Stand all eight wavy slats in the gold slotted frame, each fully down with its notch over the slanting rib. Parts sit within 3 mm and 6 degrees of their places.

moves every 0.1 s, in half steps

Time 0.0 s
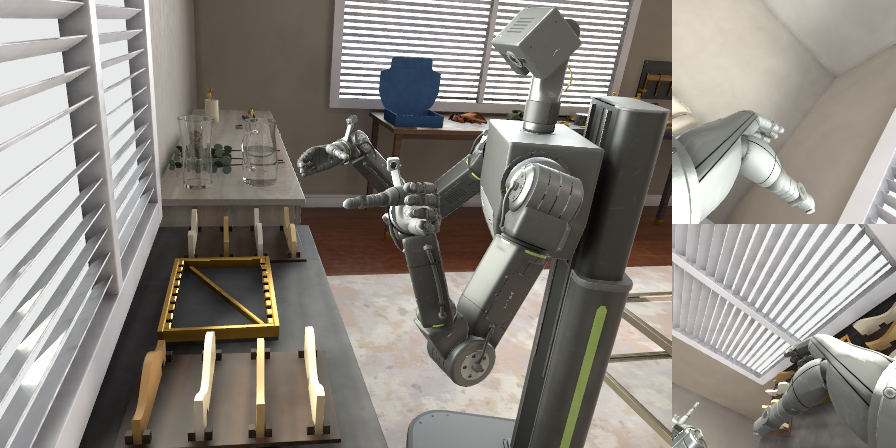C521 R499574543510495401401513489081t513490603i518589604m503590605r489590602l476588586e576624602 L516549396423484438438540567081t513510603i518411604m503411605r489410602l476412586e566636447

R504502502 L504500502
Rt500506501i500494501m500494500r500494500l500496502
Rt500511501i500489501m500488500r500488500l500491504
Rt500511501i500487501m500488500r500488500
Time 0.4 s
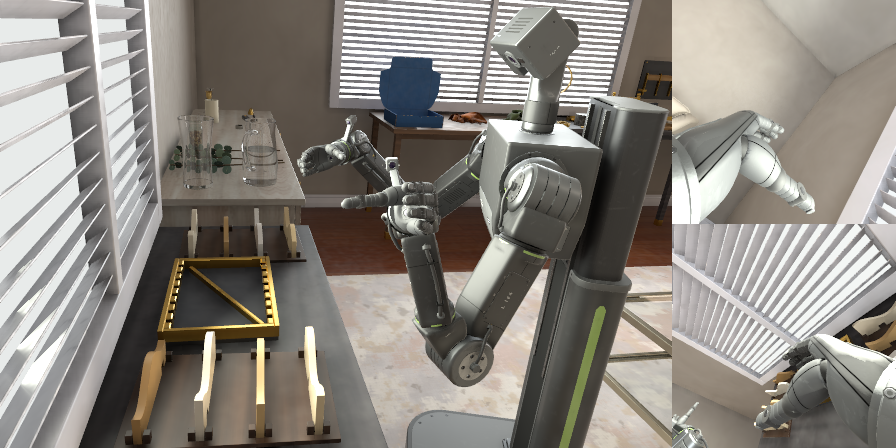C521 R498574543510495401401513489071t513497605i518580606m503581605r490581602l476582589e576624602 L515549396423484438438540567081t513510603i518411604m503411605r489410602l476412586e565636447

Rt500512500i500489500m500488500r500489500
Rt500511500i500489500m500488500r500488500l500493503
Rt500512500i500489500m500488500r500488500l500489502
Rt500512500i500489500m500488500r500488500l501484502
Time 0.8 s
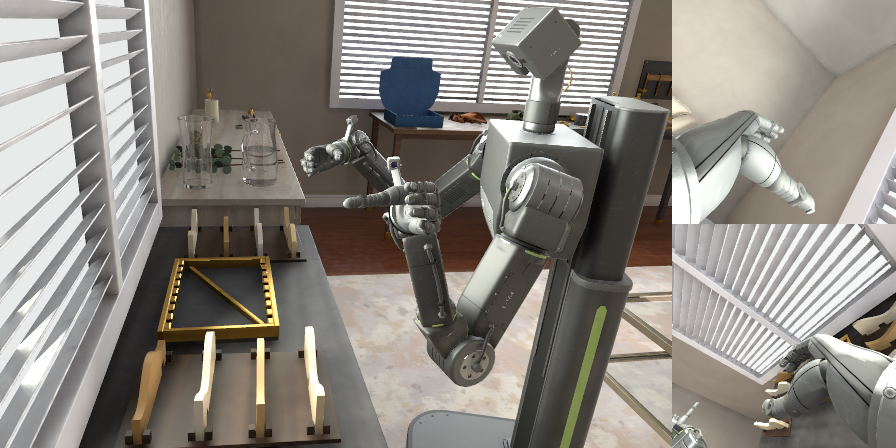C521 R499574543510495401401513489043t513511605i518567606m503567605r490567602l477571592e576624602 L516549396423484438438540567081t513510603i518411604m503411605r489410602l476412586e566636447

Rt500511500r500493500
Rt500504500i500494500m500495500r500495500l500497500
Rt500503500m500496500r500496500l500497500
Rt500503499i500497499m500498499
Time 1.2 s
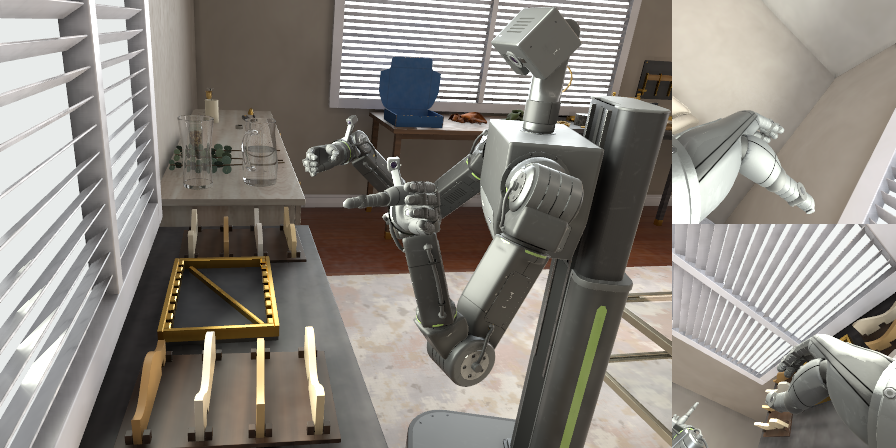C521 R499574543510495401401513489030t513518605i518560606m503560605r490561602l477564592e576624602 L516549396423484438438540567081t513510603i518411604m503411605r489410602l476412586e566636447

Rt501515497i500492498m500496499
Rt500502500i500498500m500499500
Rt501509498i500495499m500497500
Rt499494501i500504501m500501501
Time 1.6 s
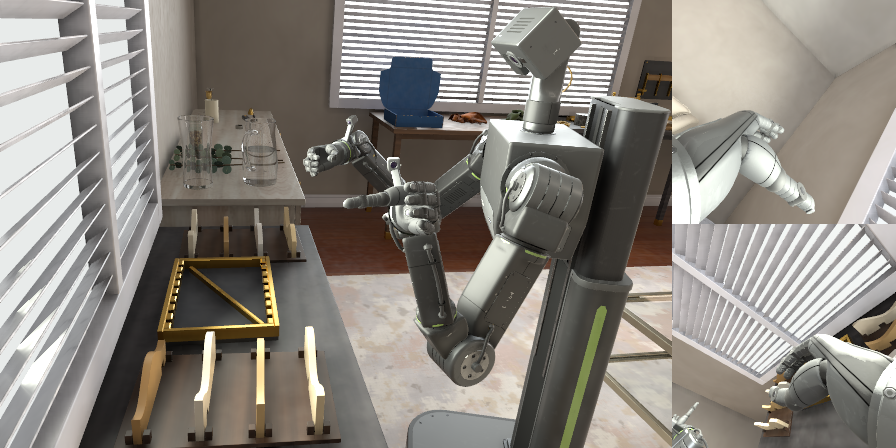C521 R499574543510495401401513489017t513526603i518554605m503557605r490559602l477561592e576624602 L516549396423484438438540567081t513510603i518411604m503411605r489410602l476412586e566636447

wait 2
Rt500497501m500501500
hold
R504502504
hold
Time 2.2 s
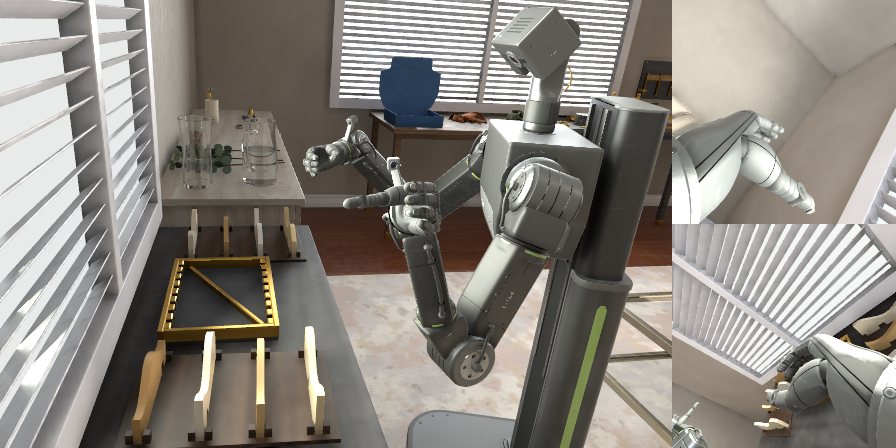C521 R499574543510495401401513489026t512520605i518558605m503559605r490559602l477561592e576624602 L516549396423484438438540567081t513510603i518411604m503411605r489410602l476412586e566636447

hold
R505502503
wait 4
R501494498495498497500
R496478489480496490500e474484498
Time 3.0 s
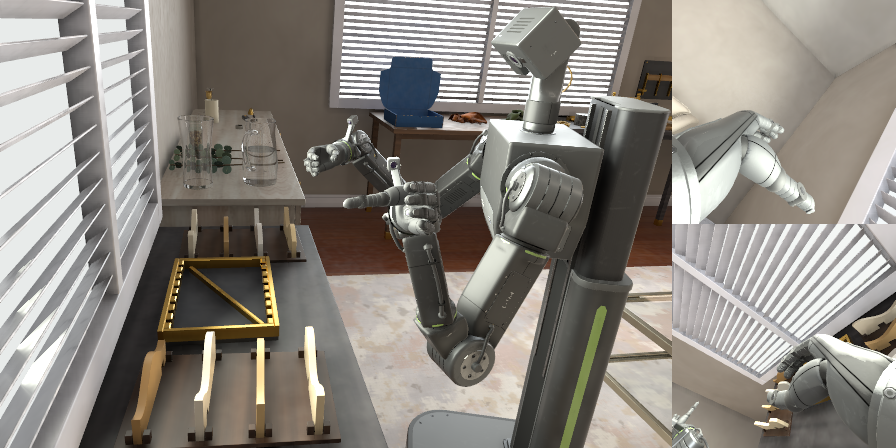C521 R499574543510495401402513489026t512520605i518558605m503559605r490559602l477561592e576624602 L516549396423484438438540567081t513510603i518411604m503411605r489410602l476412586e566636447

R490454479460490477500e464476500
R479430471438486462500e453464505
R465408471417480442500e441452506
R443396476398474419500e434440507
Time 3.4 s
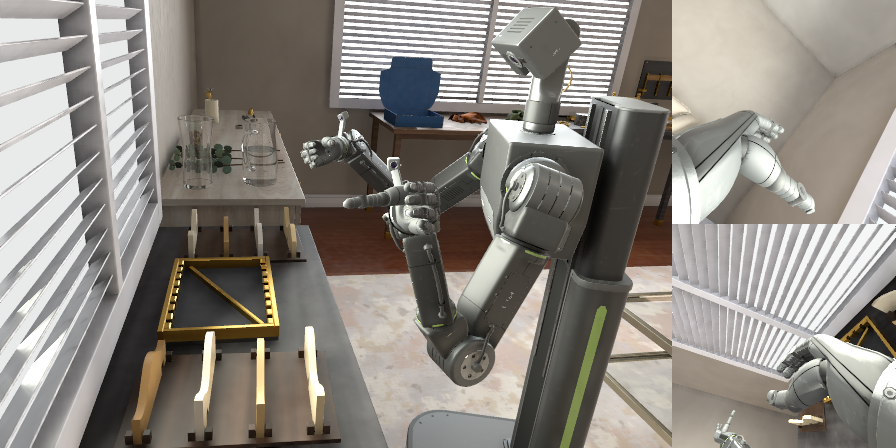C521 R496563539514466407406525477026t513520605i518558605m503559605r490559602l477561592e572620603 L516549396423484438438540567081t513510603i518411604m503411605r489410602l476412586e566636447

R416398489381472395500e428428509
R380418507368472371500e426418509
R343456531360478351500e427406512
R314506558352488336500e429396516
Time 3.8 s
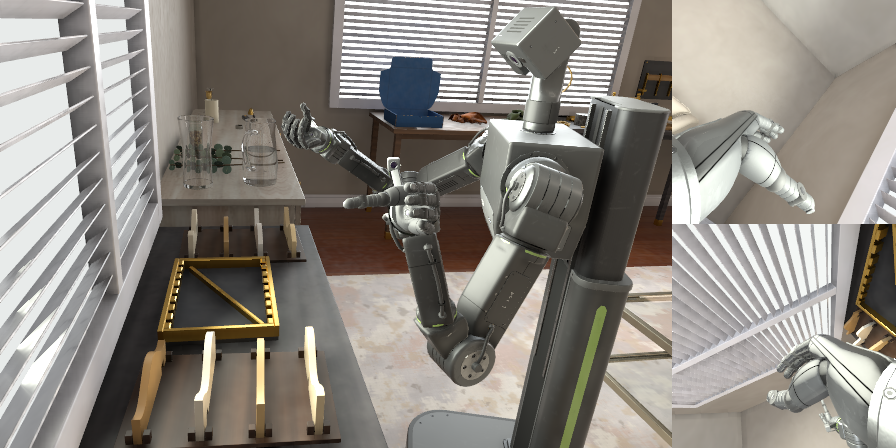C521 R479547539485414451438547438026t513520605i518559605m503559605r490559602l477561592e562610605 L516549396423484438438540567081t513510603i518411604m503411605r489410602l476412586e566636447

R300564589344504329500e436388517
R307620624340528329500e442380518
R336664659338552337500e451374518
R385690695342578353500e459368519
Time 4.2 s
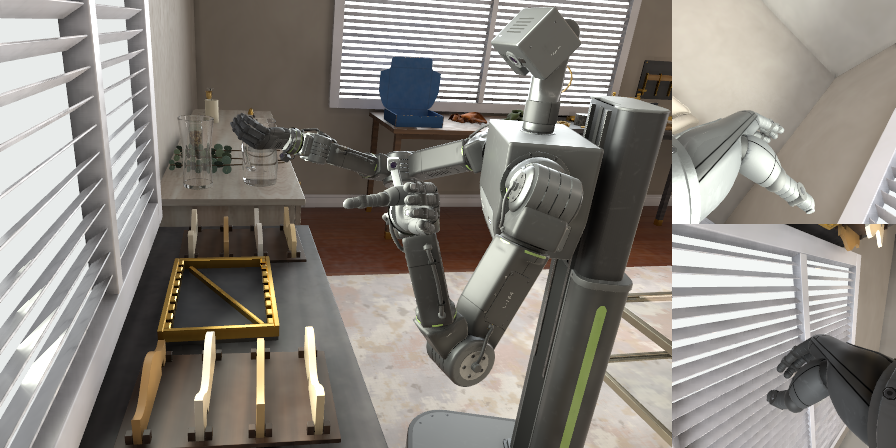C521 R449557554420441512467526409026t513520605i518559605m503559605r490559602l477561592e554594608 L516549396423484438438540567081t513510603i518411604m503411605r489410602l476412586e566636447

R443690718351604373500e470372516
R502670730366622396500e476380512
R551638723384632419500e481392506
R583602699405634440500e488406501
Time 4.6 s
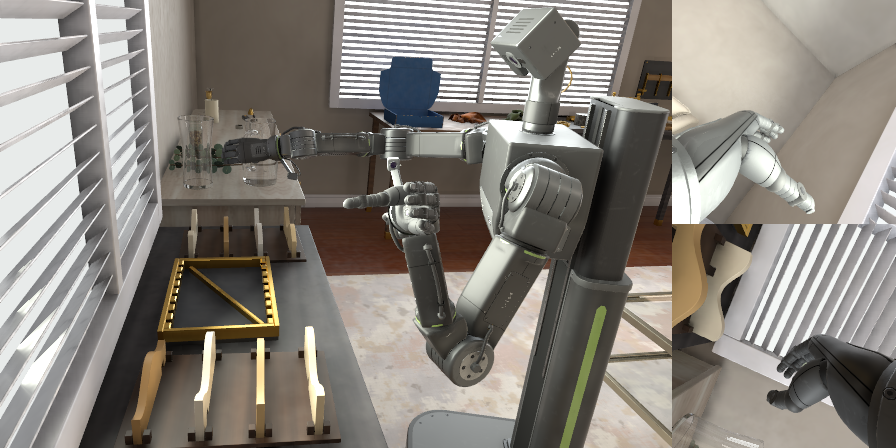C521 R440592592441541570421491439026t513520605i518559605m503559605r490559602l477561592e552577612 L516549396423484438438540567081t513510603i518411604m503411605r489410602l476412586e565636447

R598568669425626458500e488422496
R597542632445610472500e489440495
R581524597463586481500e492454489 Le490492497
R556512562477558488500e489470486
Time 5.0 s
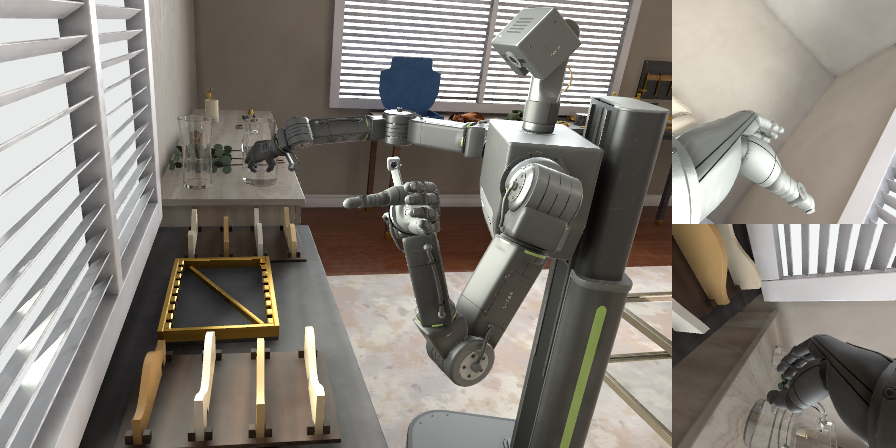C521 R456602616497573568400497499026t513520605i518559605m503559605r490559602l477561592e552567614 L516549396423484438438540567081t513510603i518411604m503411605r489410602l476412586e566636447

R533506532488532494500e486482484
R516502513e486490484 Le488494494
hold
hold
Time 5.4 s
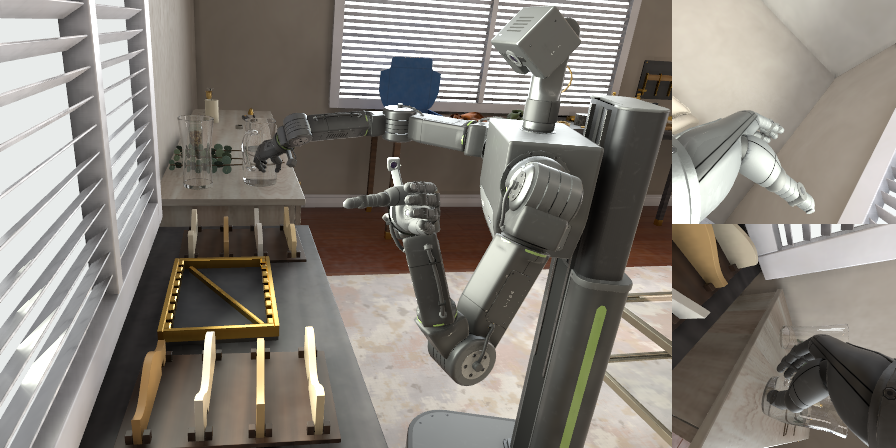C521 R460603620508577564401500513026t513520605i518559605m503559605r490559602l477561592e552565614 L516549396423484438438540567081t513510603i518411604m503411605r489410602l476412586e566636447

hold
hold
B502499504
B507498517
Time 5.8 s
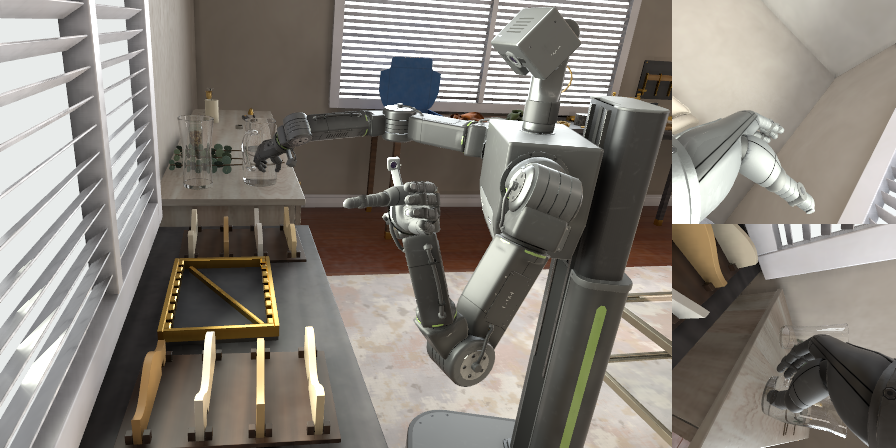C521 R460602620509576564401500513026t513520605i518559605m503559605r490559602l477561592e552564614 L516549396423484438438540567081t513510603i518411604m503411605r489410602l476412586e566636447

B514496535
B521494551
B527493562
B530493567
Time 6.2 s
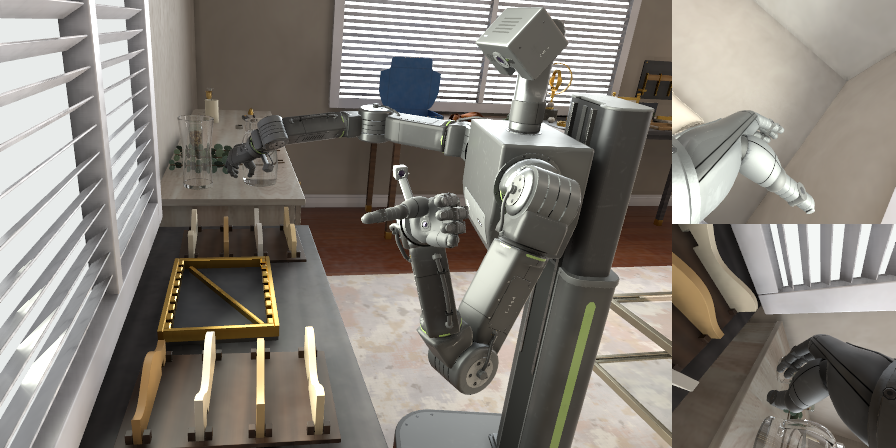C521 R438603600500576565400501500026t513520605i518559605m503559605r490559602l477561592e533564609 L523550385432485428430540559081t513510603i518411604m503411605r489410602l476412586e567636443

B529493567
B526493560
B519494545
R521484495 B512497527
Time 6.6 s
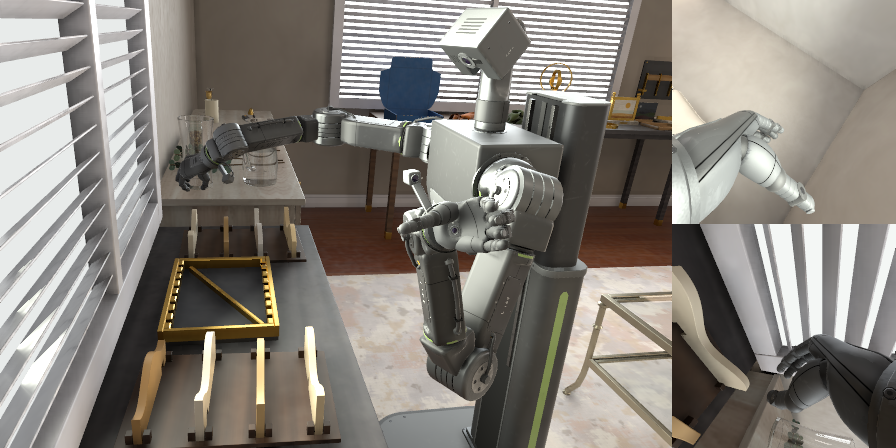C521 R415606577491577563401501484026t513520605i518559605m503559605r490559602l477561592e509563600 L532548380444484419422541546081t513510603i518411604m503410605r489410602l476412586e570636438

R533472474
hold
R527502455499484497500
R523512451499480497500
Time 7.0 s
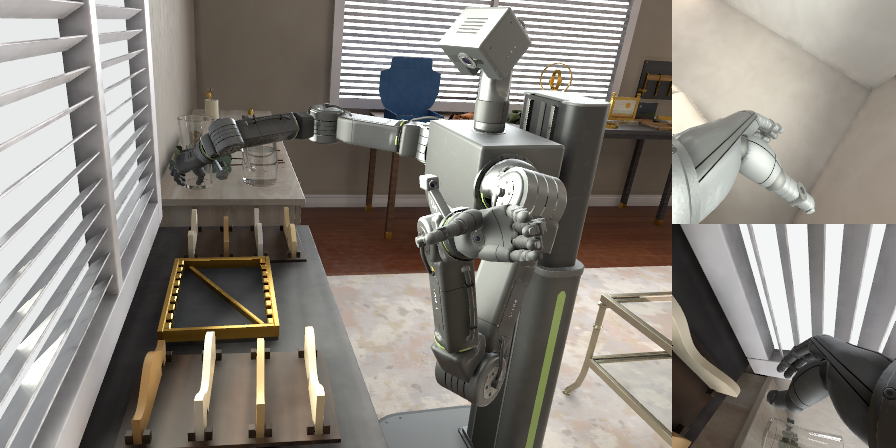C521 R414601573491576564401499487026t513520605i518559605m503559605r490559602l477561592e506562598 L539549374447484417420540544081t513510603i518411604m503410605r489410602l476412586e572636436

R523512446499480497500
R524506447 L505504494
R526502453 L511504492
R523502458499486497500
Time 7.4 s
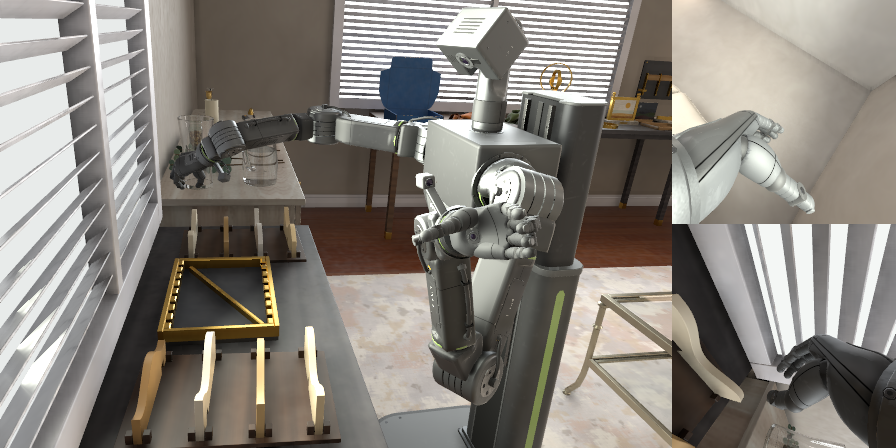C521 R414603570489577563401500483026t513520605i518559605m503559605r490559602l477561592e506562598 L538549375447484417420540544081t513510603i518411604m503410605r489410602l476412586e572636437

R523504460
hold
R520504465501486498500
L507502495
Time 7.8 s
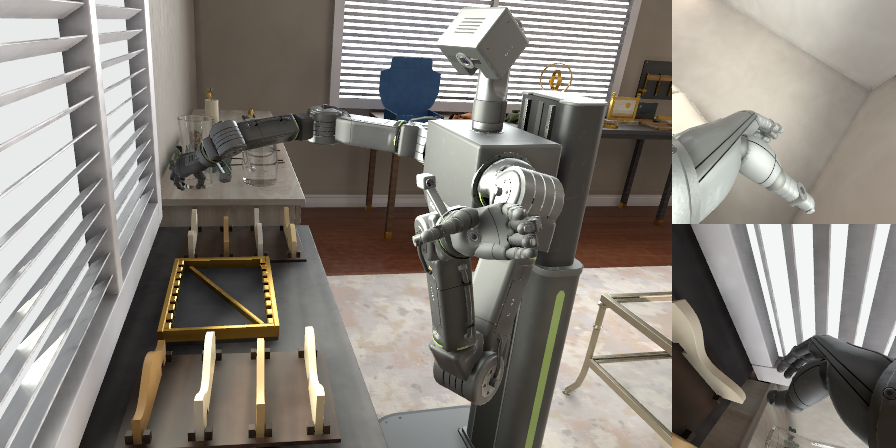C521 R414603569489577563402500482026t513520605i518559605m503559605r490559602l477561592e506562598 L538549375447484417420540544081t513510603i518411604m503410605r489410602l476412586e572636437

hold
R519502471 L504500500500500500500
R519514471
R519532471
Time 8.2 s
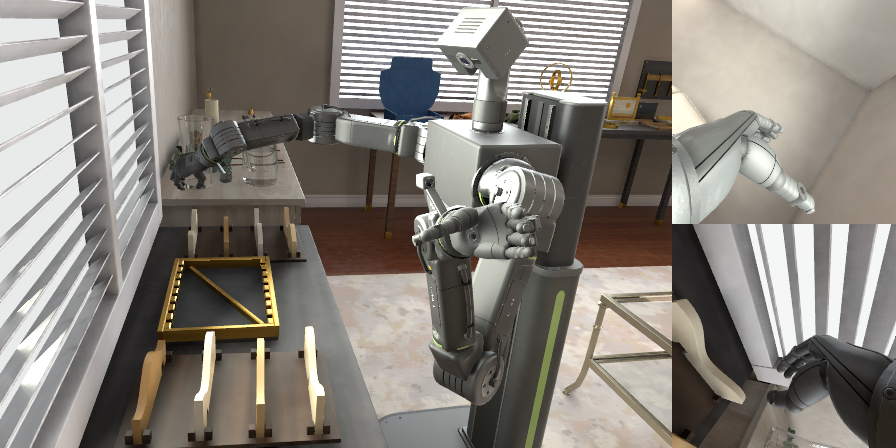C521 R414603569488577563402500481026t513520605i518559605m503559605r490559602l477561592e506563598 L538548375447484417420541544081t513510603i518411604m503410605r489410602l476412586e572636437

R520566470498490499500
R518598469
R518618469
R520624470
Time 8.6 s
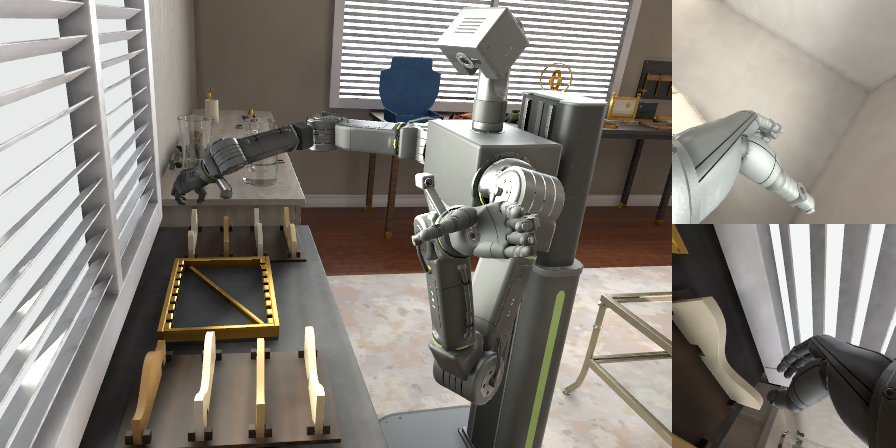C521 R414615569488577563402500481026t513520605i518559605m503559605r490559602l477561592e506568598 L537548375446484417420541544081t513510603i518411604m503410605r489410602l476412586e572636437

R521610468
R521592468498488499500t500502500i500499500m500499500r500498500e479556431
R522568466t500506500i500495500m500495500r500495500l500496500e480542434
R523548464r500495500
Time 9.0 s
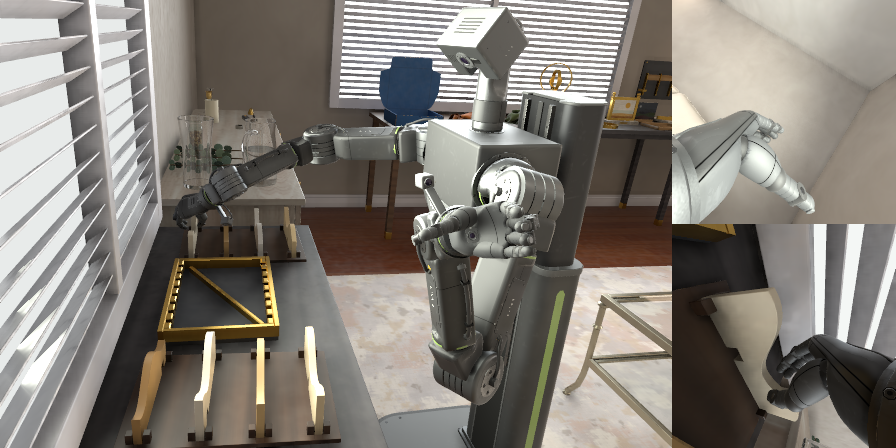C521 R414631569488576563402500481023t513522605i518557605m503557605r490557602l477560592e505575595 L537548375446484417420541544081t513510603i518411604m503410605r489410602l476412586e572636437

R521530463496488498500t500505500i500495500m500495500r500495500l500496500
Rt500505500i500494500m500495500r500494500l500495500
Rt500505500i500495500m500495500r500494500l500494500
Rt500506500i500494500m500494500r500494500l500494500
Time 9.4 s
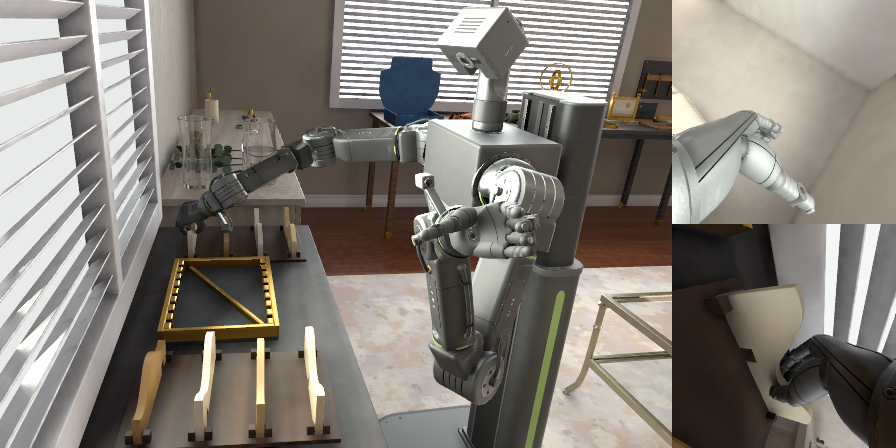C521 R414634569488577563402500481011t513527605i518550606m503551606r490550603l477554592e505576595 L537548375446484417420541544081t513510603i518411604m503410605r489410602l476412586e572636437

Rt500500499i500494500m500494500l500494500
Rt500504498i500498499m500499499r500498499l500493500
Rt501511496i500497498m500499498r500498499
Rt502518494i500495497r500498499
